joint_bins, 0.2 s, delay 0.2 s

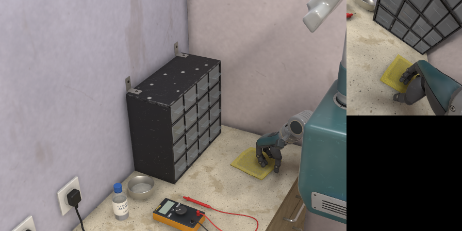R joints -23 22 29 109 36 -58 -9, 367 -414 20, 2 0 -100, 99 -16 2, 33, tips 19 6 125, 21 54 125, 4 54 125, -9 29 96, -19 33 99. Torso joints 768. Camera -87 821 1025, 47 -71 -53, -85 -52 -5

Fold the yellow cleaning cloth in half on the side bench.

128 128 128 127 128 129 128 88 128 128 128 128 128 128 128 128 128 128 128 126 128 127 125 128
